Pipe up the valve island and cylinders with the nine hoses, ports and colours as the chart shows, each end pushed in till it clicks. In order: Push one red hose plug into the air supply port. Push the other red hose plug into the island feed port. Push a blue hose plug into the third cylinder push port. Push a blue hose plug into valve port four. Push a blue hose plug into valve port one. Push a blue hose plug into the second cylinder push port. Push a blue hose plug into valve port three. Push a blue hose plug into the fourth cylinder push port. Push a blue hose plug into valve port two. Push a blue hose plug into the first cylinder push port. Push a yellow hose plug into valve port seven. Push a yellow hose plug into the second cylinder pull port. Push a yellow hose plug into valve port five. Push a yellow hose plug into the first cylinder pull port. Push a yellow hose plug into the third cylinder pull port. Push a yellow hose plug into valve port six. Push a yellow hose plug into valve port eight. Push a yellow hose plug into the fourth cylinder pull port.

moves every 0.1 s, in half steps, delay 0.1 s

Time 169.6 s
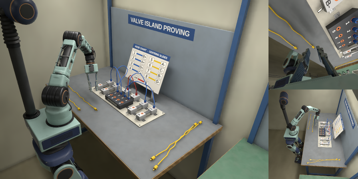C529 R426695597515588454595500532030e410588554

R489522453476474488500
R492532456476476488500
R498546462477476486500
R502554472480478486500
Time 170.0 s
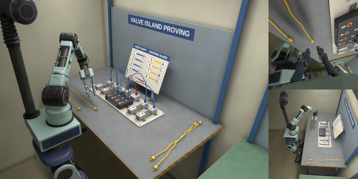C529 R424700587532576444587500550030e403592557

R504552482484482490500
R504540490490488493500
R504524496496492496500
R501512499499496499500
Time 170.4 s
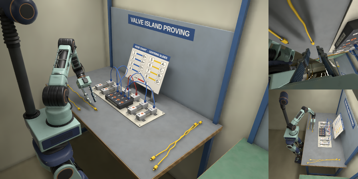C529 R424711582546565440579500561030e397602563

hold
R500502500
hold
hold
R510520487500496500497
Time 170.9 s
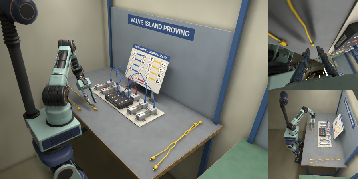C529 R425713582548564440578500563030e397603564

R518538479501494501500
R518538479501496501500
R513528487
R506518494
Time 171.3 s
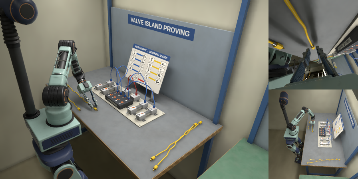C529 R428719578549565442576500565027e397604564

R503508497
R501502499
hold
hold
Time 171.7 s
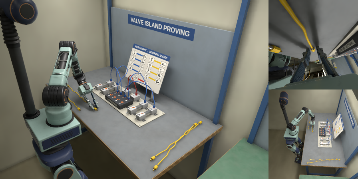C529 R428722577549565442576500565027e398606565

R500500500500500500473
hold
hold
hold
hold
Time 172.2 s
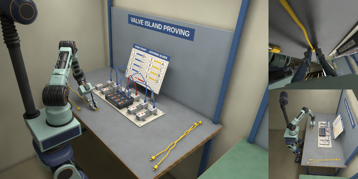C529 R428722577549565442576500565016e398605565

hold
R500488500503502503500
R503464500506508506500
R507442501511516508500
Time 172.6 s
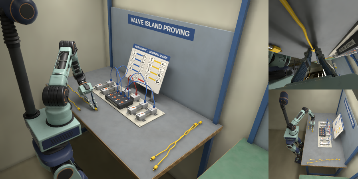C529 R428721577548566442576500564015e398604564

R513432504519522512500
R518438507521526515500
R523452505520526514500
R526466508521526512500
